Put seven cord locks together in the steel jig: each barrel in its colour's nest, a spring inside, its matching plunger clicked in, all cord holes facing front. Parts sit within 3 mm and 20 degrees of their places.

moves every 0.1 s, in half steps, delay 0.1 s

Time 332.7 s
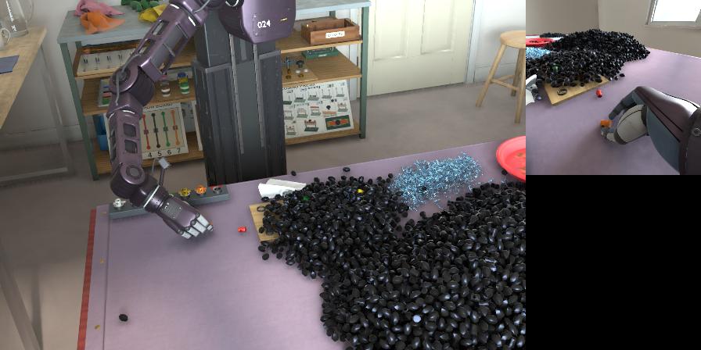C530 R452681516545579543569500428009t513524605i513554605m506537562r491533555l482533550e411616570

R501502503t499500500
hold
hold
R502502501i499500500
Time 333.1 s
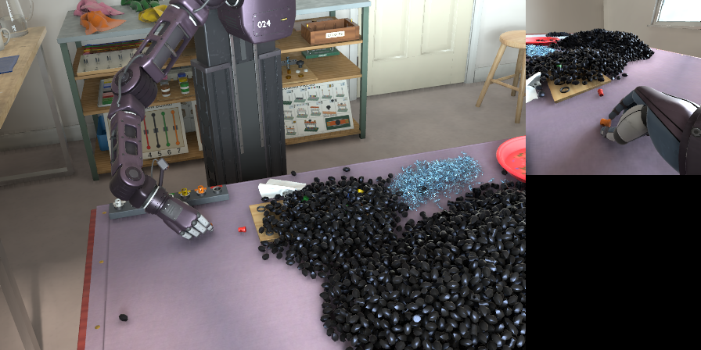C530 R451681516544579543569500428008t514525605i513554605m506537562r491533555l482533550e412616570

hold
Rt497499499i499501500
hold
hold
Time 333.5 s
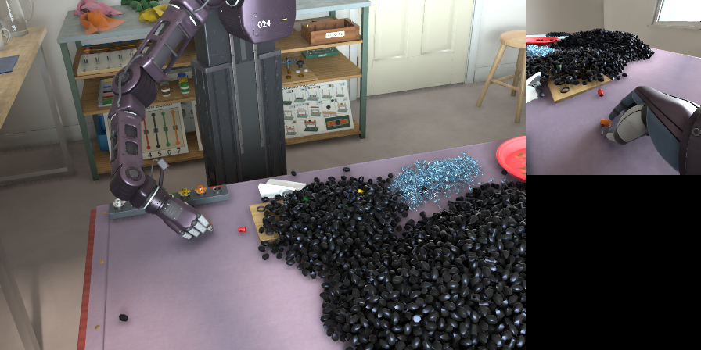C530 R452681516544579543569500428009t513524604i513554605m506537562r491533555l482533550e412616570

R502504501t498503500i500497500
Rt499503501
Ri501496500
Rt499505500i500496500
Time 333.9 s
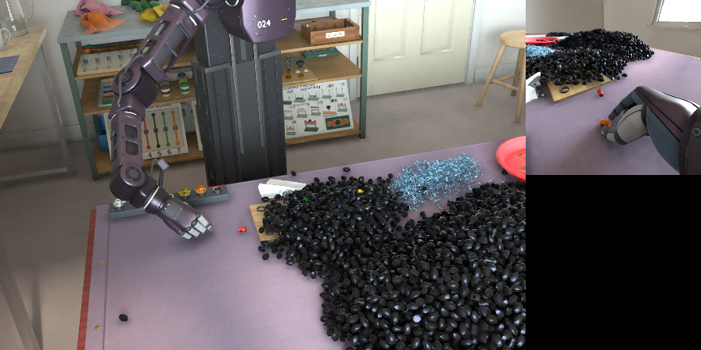C530 R451681515544579543569500428006t514525605i513551605m506537562r491533555l482533550e412616570

Rt499506499i500496500
Rt498507499i500496500
Rt498504499i500498499
Rt499503499m500500499r500501499l500500499
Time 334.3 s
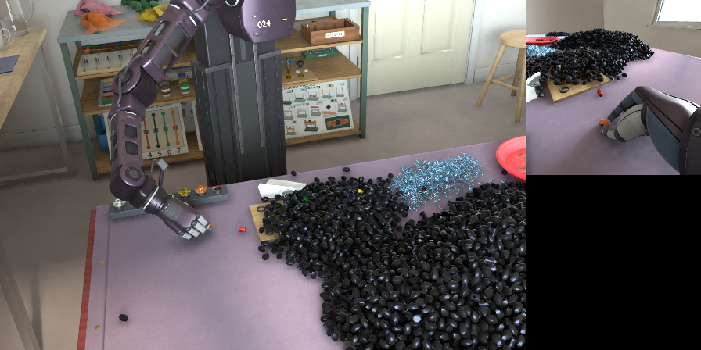C530 R451681515544579543569500428004t514527605i513549606m506537562r491533555l482533550e412616570

Rr500501498
Rm500500498l500500498
hold
hold
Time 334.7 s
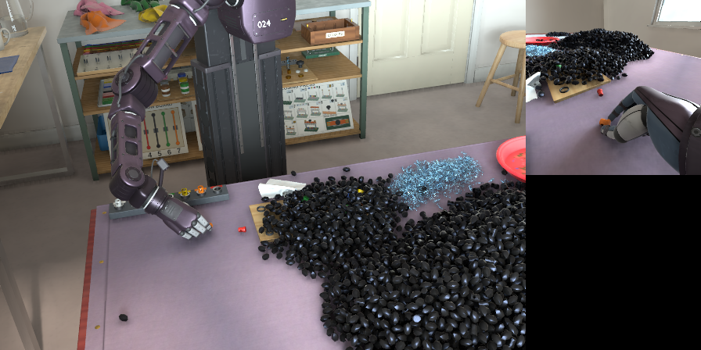C530 R451681515544579543569500428004t514527605i513550605m506537560r491534554l482533548e412616570

R501500503
R501498503
R501494503
R504488502
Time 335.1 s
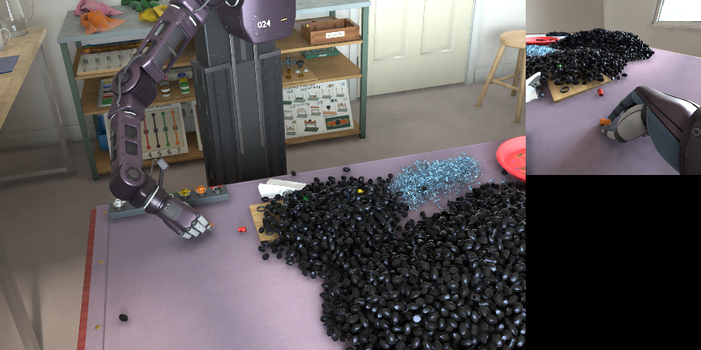C530 R451681516544579543569501428004t513527605i513550605m506537560r491534553l482533548e411616570

R502482501
R501482503
R501486503
hold
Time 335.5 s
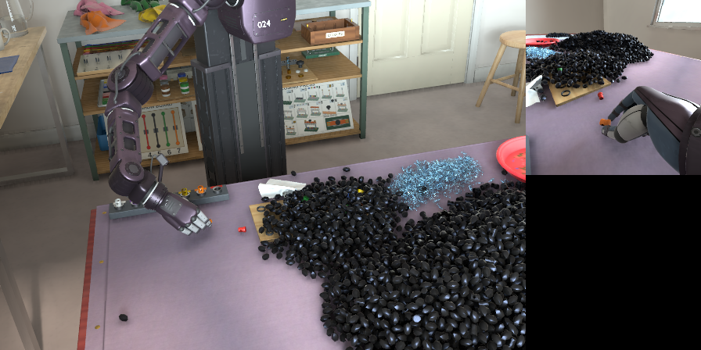C530 R452678516544579543569500428004t513527605i513550605m506537560r491534553l482533548e409614571

hold
hold
hold
hold
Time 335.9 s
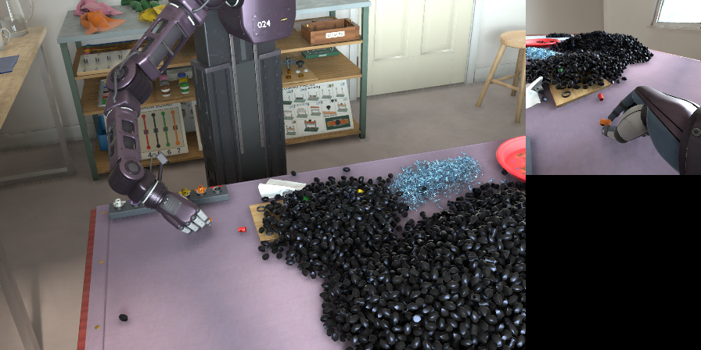C530 R452678516544579543569500428004t513527605i513550605m506537560r491534553l482533548e409614571

hold
hold
hold
hold
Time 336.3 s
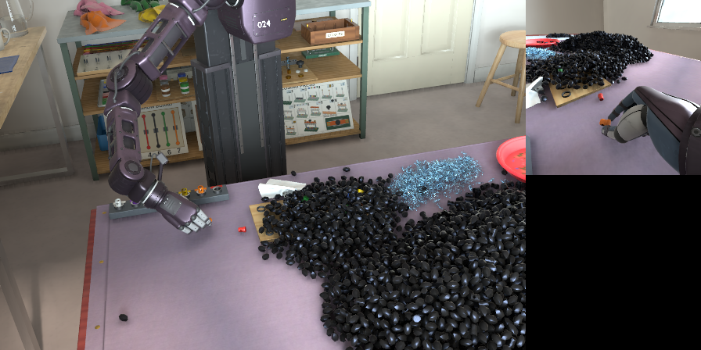C530 R452678516544579543569500428004t513527605i513550605m506537560r491534553l482533548e409614571

hold
hold
hold
hold
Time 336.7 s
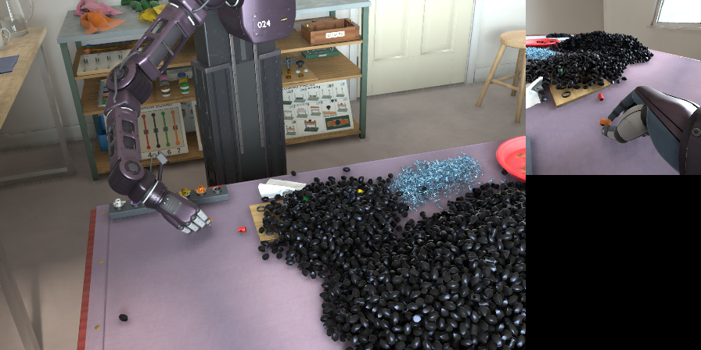C530 R452678516544579543569500428004t513527605i513550605m506537560r491534553l482533548e409614571

hold
hold
hold
hold
hold
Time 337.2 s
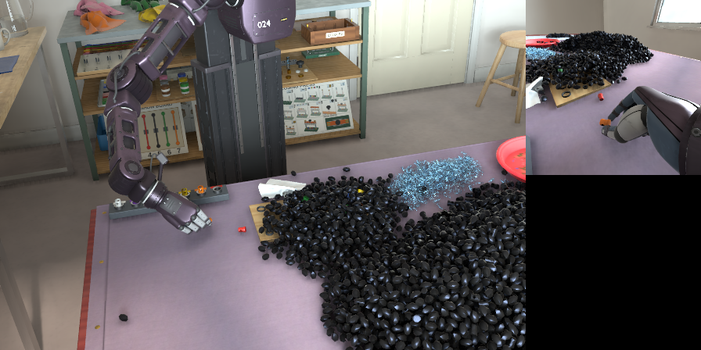C530 R452678516544579543569500428004t513527605i513550605m506537560r491534553l482533548e409614571

hold
hold
hold
hold
hold
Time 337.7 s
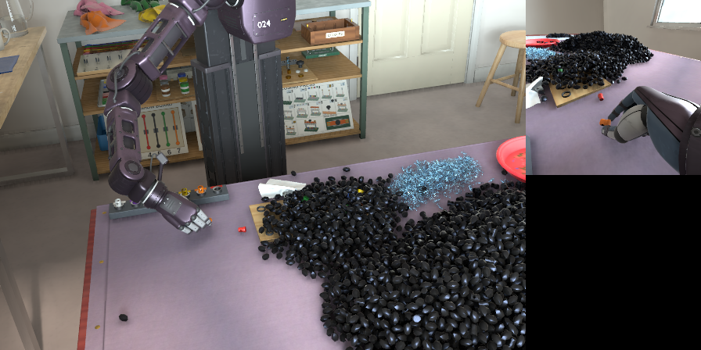C530 R452678516544579543569500428004t513527605i513550605m506537560r491534553l482533548e409614571

hold
hold
hold
Re507512503
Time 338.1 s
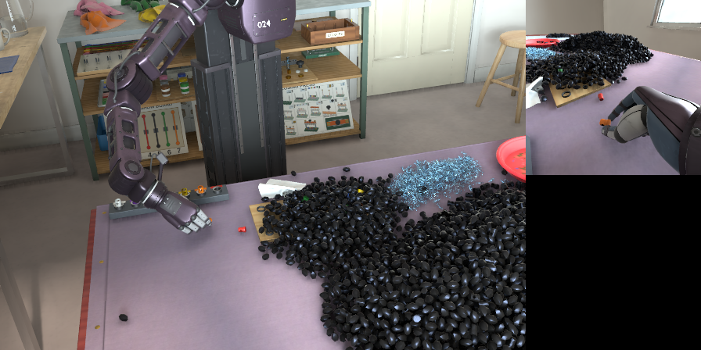C530 R452678516544579543569500428004t513527605i513550605m506537560r491534553l482533548e409614571

Re511520509
Re513524510
R501490503
R502472501498500504500
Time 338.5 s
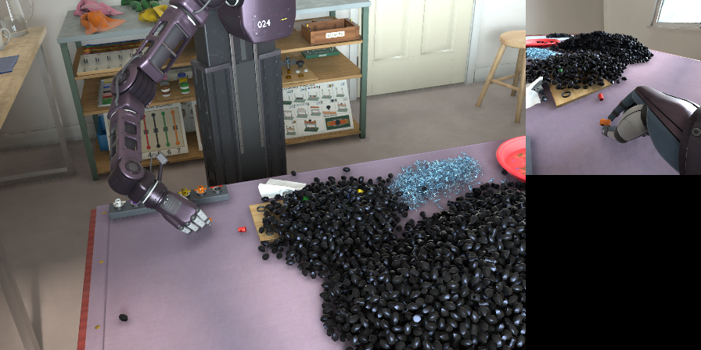C530 R452677516544579543569500428004t513527605i513550605m506537560r491534553l482533548e410617573

R500462504493504510500e463482521
R500464511487508521500e447472532
R500470520481510529500e440458533
R502476527480510531500e440440524
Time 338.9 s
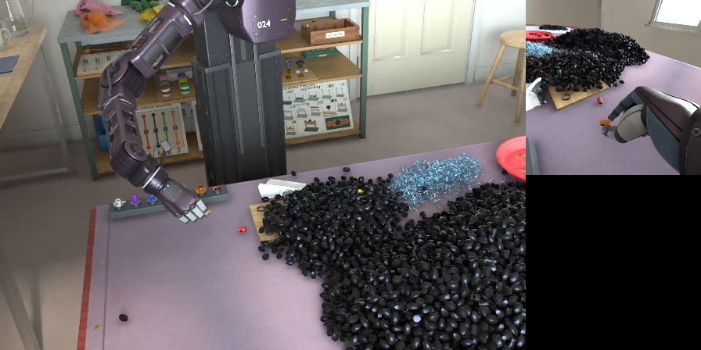C530 R451671517535587534566504425004t513527605i513550605m506537560r491534553l482533548e401611578

R502482531480510531500e449432513
R501486533481510529500e458422502
R501490533481508529500e470424494
R504492536483508530500e480444496
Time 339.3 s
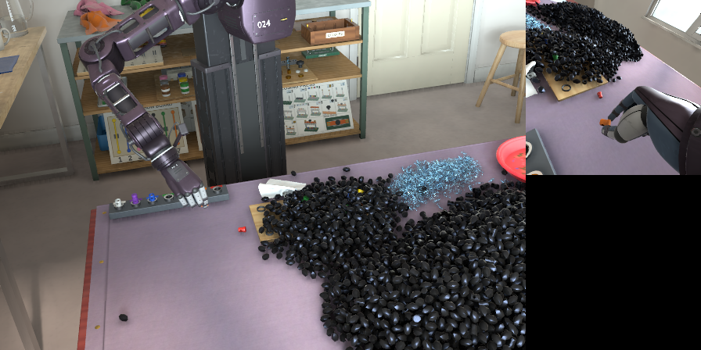C530 R450669523516597520559507420004t513527605i513550605m506537560r491534553l482533548e391596579

R506494537483508530500e486482512
R505496535480510531500e491516527
R499498532480512531500e495538537
R497498532480512531500e501548538
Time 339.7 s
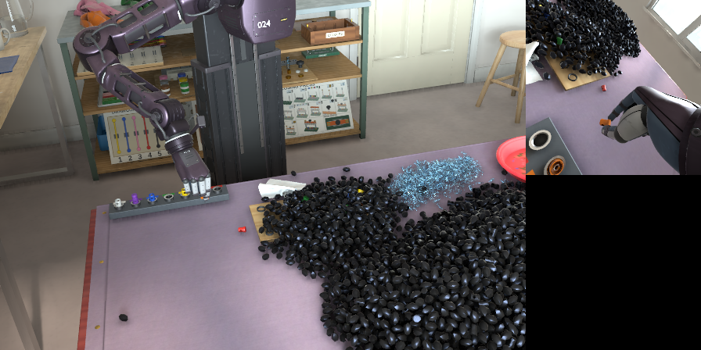C530 R450668530496600507552508415004t513527605i513550605m506537560r491534553l482533548e389597584

R499500532480510533500e506550533
R502500531480510533500
R502500531480510533500
R501502533480510531500
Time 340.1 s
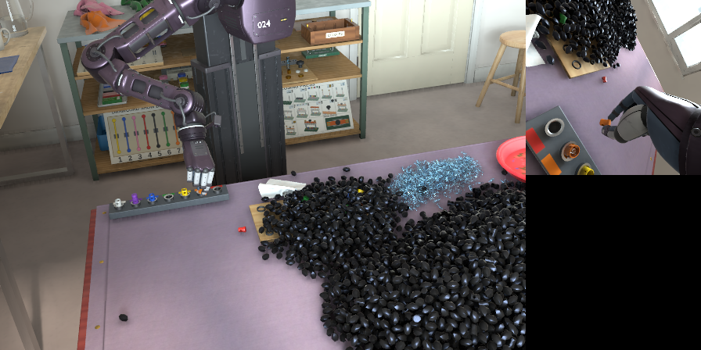C530 R449668536474597494544506411004t513527605i513550605m506537560r491534553l482533548e392607590

R501502529484508528500
R501500522486506522500
R509498515489504515500e526552535
R515498511489502511500e557602596
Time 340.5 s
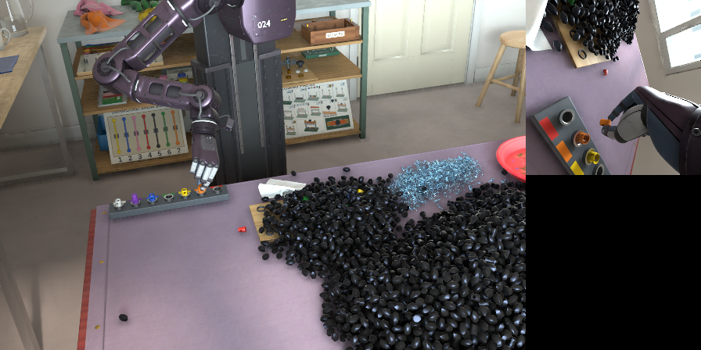C530 R449668540460590486539504408004t513527605i513550605m506537560r491534553l482533548e396617595

R502502516489504515500e599632651
R490504528487510525500e623616656
R490506535484512532500e609572622
R497504533481510533500e583538585
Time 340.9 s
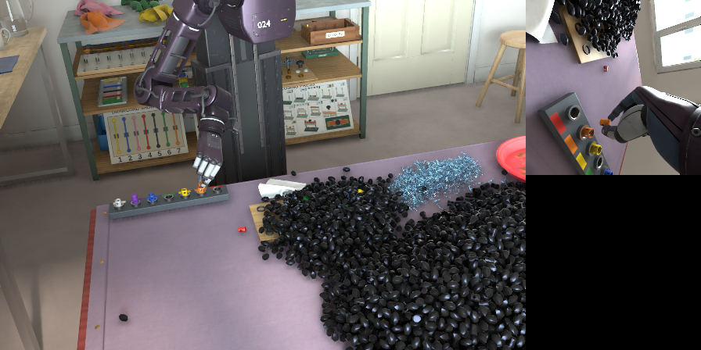C530 R448668545447582481534501406004t513527605i513550605m506537560r491534553l482533548e417639622

R499504528483508530500e560522564
R501502518490506518500e536510537
Re514504513
R503500499499500502500
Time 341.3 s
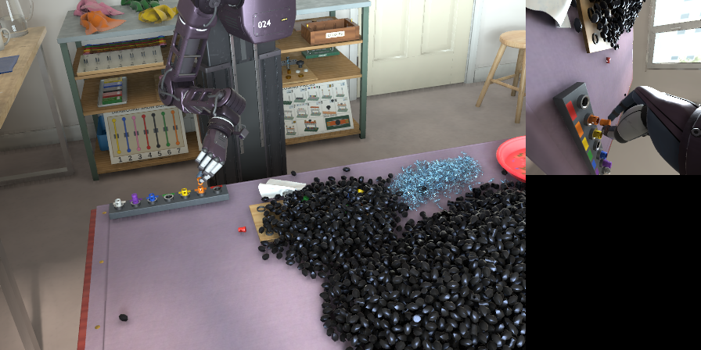C530 R447668548435573478530498405004t513527605i513550605m506537560r491534553l482533548e425641631

hold
hold
hold
hold
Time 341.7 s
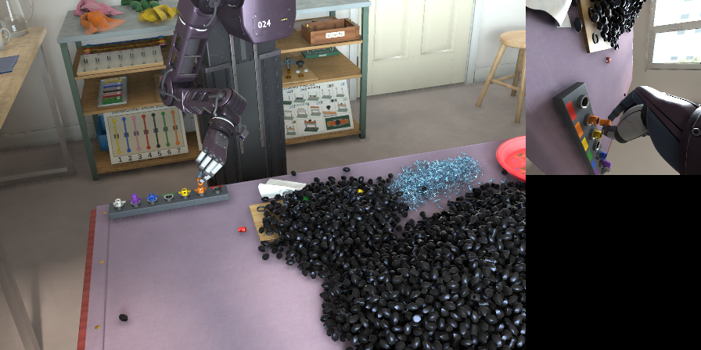C530 R448668548435573478530498405004t513527605i513550605m506537560r491534553l482533548e425641630

R500504500497500501500e506500507
R501506498e513502514
R500508500e517504516
R502508501e516504513
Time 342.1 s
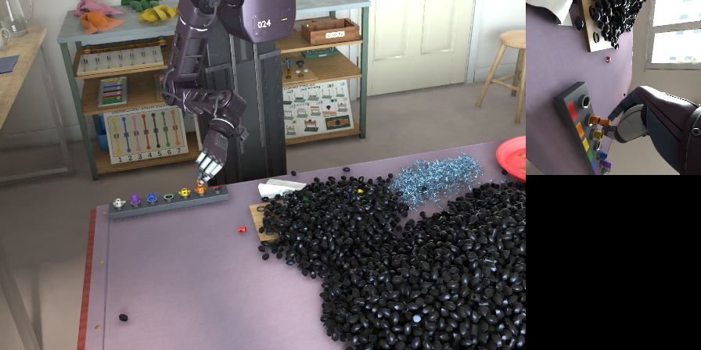C530 R447669548435572477530497405004t513527605i513550605m506537560r491534553l482533548e427642632

R502508501e509502508
R503506499
R503506499
hold
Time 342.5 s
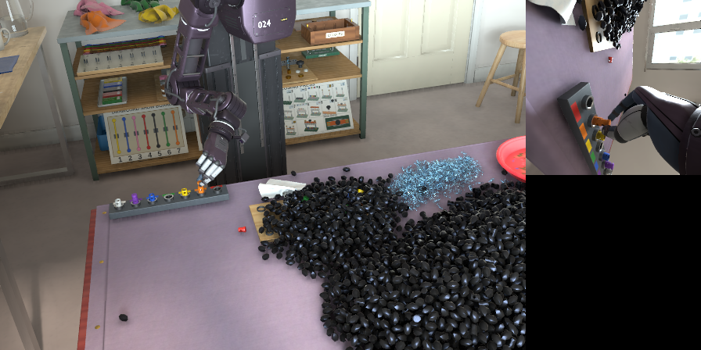C530 R447670548435572477530497405004t513527605i513550605m506537560r491534553l482533548e428642633

R502502501
Rt501502500i500499500
Rt500501500
Rt500499500i500501500
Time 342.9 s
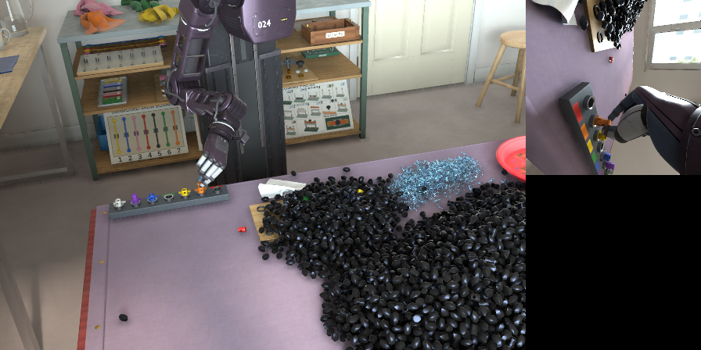C530 R447671548435572477530497405004t513527605i513551605m506537560r491534553l482533548e428642634

Rt500497500i500503500
Rt500497500
hold
Rm500500501r500500501l500500501
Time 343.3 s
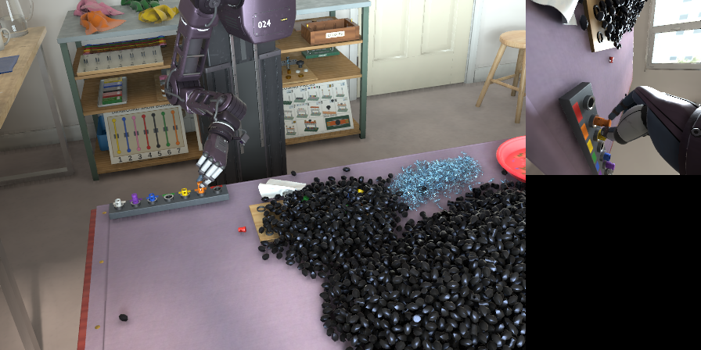C530 R447671548435572477530497405008t513524605i513553605m506537560r491534553l482533548e428642634

Ri500501500
hold
Rm499500501r500500501l500500501
hold
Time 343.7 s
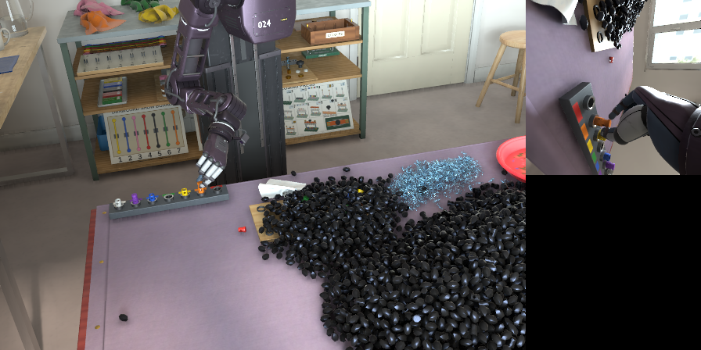C530 R447671548435572477530497405009t513524605i513554605m506537561r491534554l482533549e428642634

hold
R502488501
R502476501501500498500
R497478501507494488500
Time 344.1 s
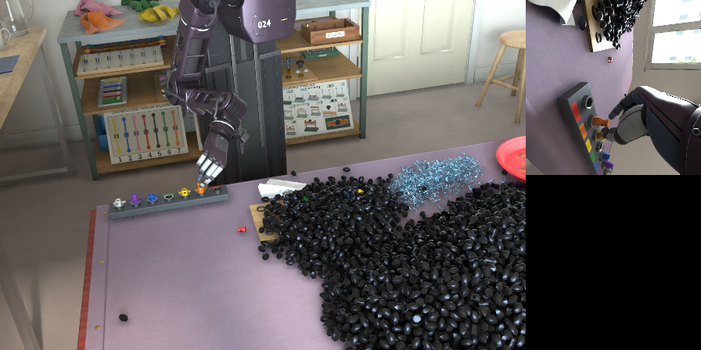C530 R447668548435573477530497405009t513524605i513554605m505537562r491534555l482533550e428642633

R495488502512490477500
R490494502517486470500
R491494505518486468500
R492494503518486468500
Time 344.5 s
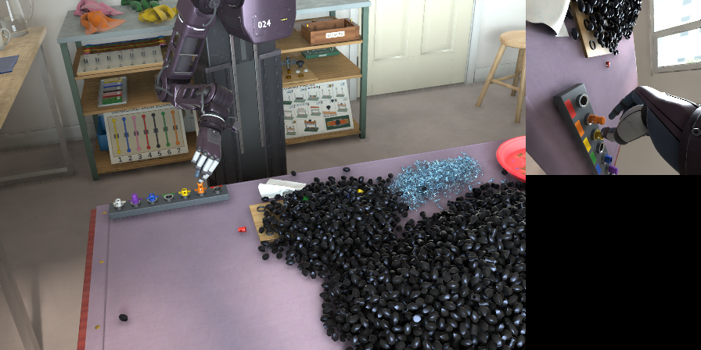C530 R446667549452585481538500407009t513524605i513554605m505537562r491534555l482533550e419638632

R492494503518486468500
R492494503518486468500
R492494503518486468500
R492496503518486468500
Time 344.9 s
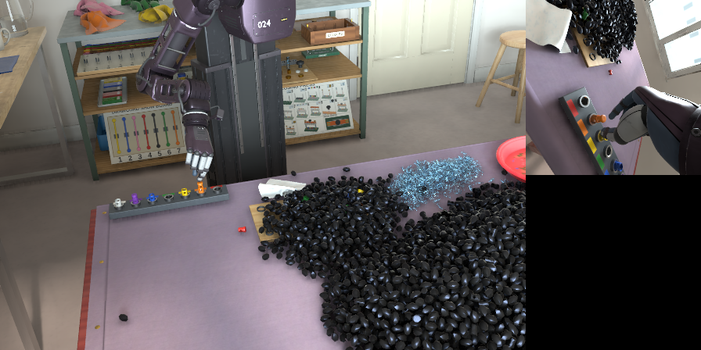C530 R445666550473596488547502412009t513524605i513554605m505537562r491534555l482533550e407631630

R492498503518486468500
R492498503518486468500
R492496503515488469500
R497496501511492479500
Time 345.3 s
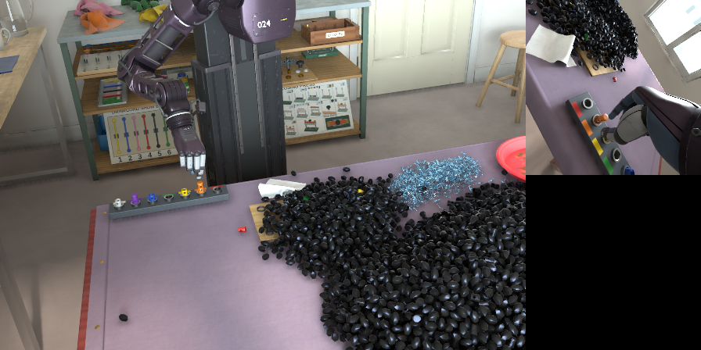C530 R443666551496600498556501417009t513524605i513554605m505537562r491534555l482533550e397622627

hold
R502500501501500498500
hold
hold
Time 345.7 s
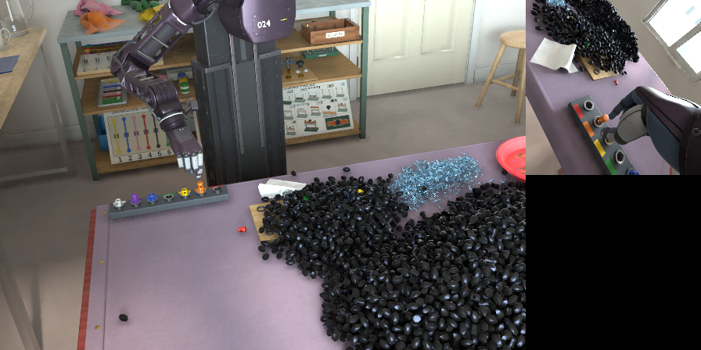C530 R443666551500600500557500418009t513524605i513554605m505537562r491534555l482533550e396620627

R504508502
R504516502
R504518500
R503516499
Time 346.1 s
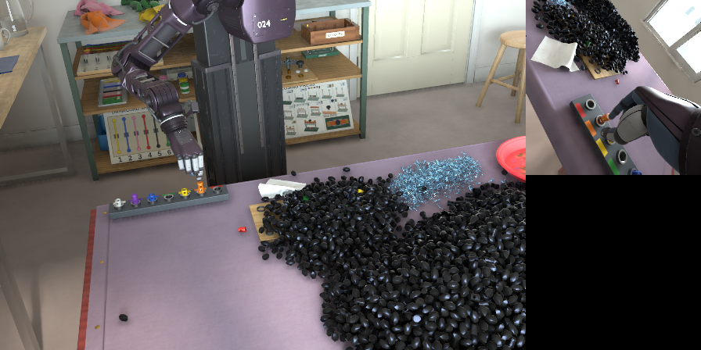C530 R444668551500600500557500418009t513524605i513554605m505537562r491534555l482533550e397621627

R502512501
R502510501i499501500
R499512502
R499514502
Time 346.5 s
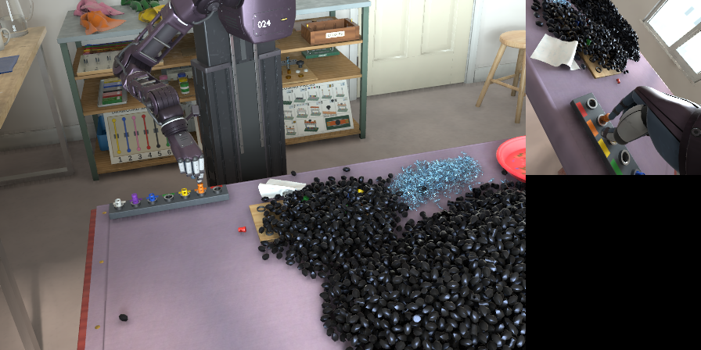C530 R444669551500600499557499418009t513524605i513553605m505537562r491534555l482533550e397622627

R497516501
R497520503i499503501
hold
R498516504i499505502
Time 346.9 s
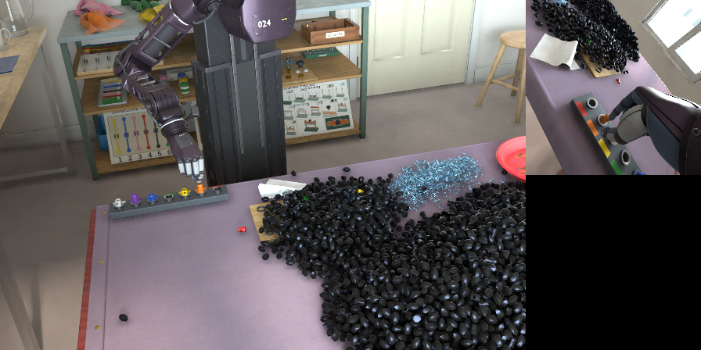C530 R444670551501600498557498418008t513524605i513551604m505537562r491534555l482533550e397621628

R500508500i499506502
R503498499i499507502
R503492499i499507502
R503486499i499506501
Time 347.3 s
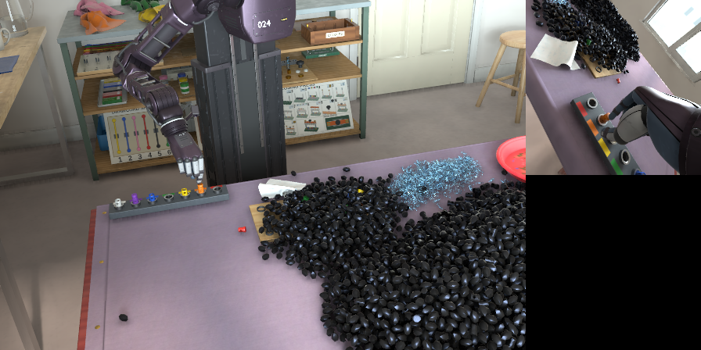C530 R443669551500600500557500418010t513524605i513556606m505537562r491534555l482533550e397621627

Ri499502500
R504494502i500498499
R502498501i500497499
hold
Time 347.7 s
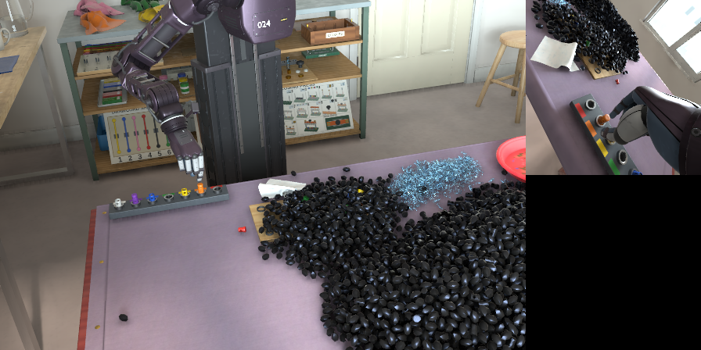C530 R444667551500600500557500418010t513524605i512556606m505537562r491534555l482533550e396621627

Ri500499500
Ri500499500
hold
hold
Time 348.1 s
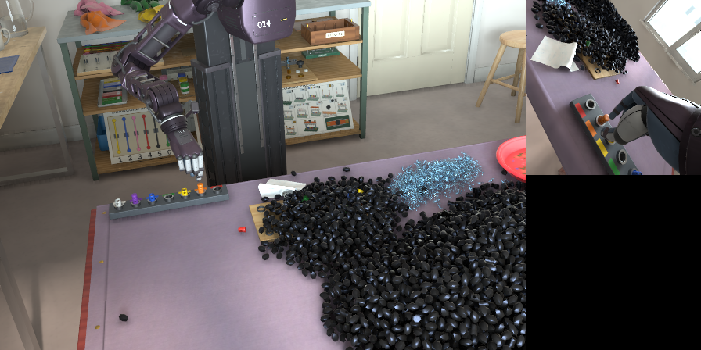C530 R444667551500600500557500418010t513524605i513555605m505537562r491534555l482533550e396621627

hold
hold
hold
hold
